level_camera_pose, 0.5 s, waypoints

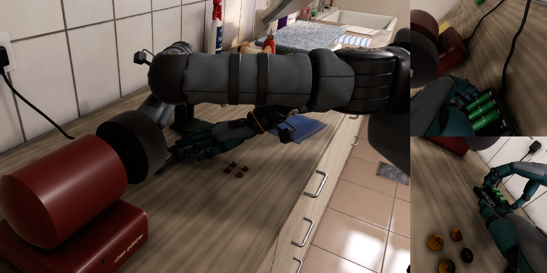R 48 473 673, -25 97 3, -97 -25 -8, 29, tips 56 103 74, 27 141 100, 4 154 101, -18 145 97, -39 120 88. L -116 422 667, -6 100 2, 47 1 88, 74, tips 16 -3 124, 21 -92 125, 4 -93 125, -12 -93 122, -28 -89 109. Camera 449, 2 50 86, 100 -5 0
R512618418475597503403475492029t500500500i500500500m500500500r500500500l500500500 L471606417494600502547501588074t500500500i500500500m500500500r500500500l500500500

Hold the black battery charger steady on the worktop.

R512619418475597503403476492029i500502496m501499501l500502497 L471606417494600503547501588060t499470497i500515500m500510500r500504500
